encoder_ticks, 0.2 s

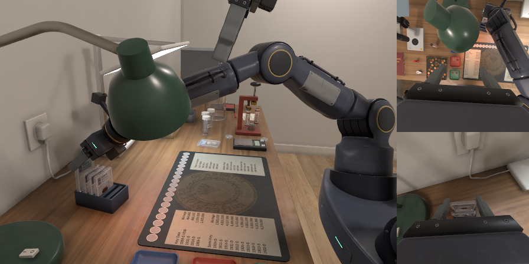R joints -28 72 -14 44 -49 37 63, 782 -4 107, 74 -12 -67, -19 -98 -3, 63. L joints -60 12 -34 76 -21 87 22, 447 143 387, 32 4 -95, -1 -100 -5, 84. Torso joints 399. Camera 430 592 415, 11 -94 -33, -99 -13 3
1735,2862,1890,2552,1496,2475,2762,63,1369,2186,1662,2913,1805,3032,2303,84,399

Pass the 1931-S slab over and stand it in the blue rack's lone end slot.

1735,2879,1888,2539,1495,2482,2759,56,1369,2186,1662,2913,1805,3032,2303,84,399
